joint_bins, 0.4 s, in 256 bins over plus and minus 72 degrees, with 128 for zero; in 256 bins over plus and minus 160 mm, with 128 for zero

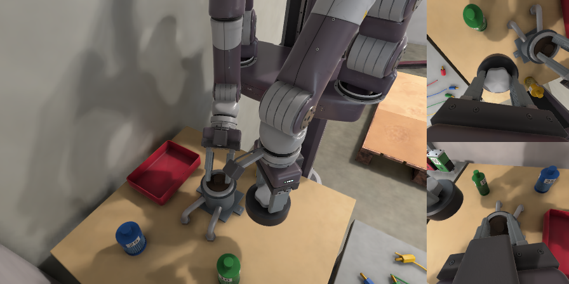R joints -23 8 57 110 0 -47 -1, 441 -30 108, 72 30 -62, 39 -92 1, 39. L joints -11 24 17 96 1 43 148, 459 110 169, 0 -1 -100, -67 -75 1, 53. Torso joints 610. Base. Camera 758 195 625, -57 -42 -71, -54 84 -5

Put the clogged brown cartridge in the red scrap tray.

128 127 127 129 128 129 128 0 128 128 128 128 128 128 128 118 128 128 128 128
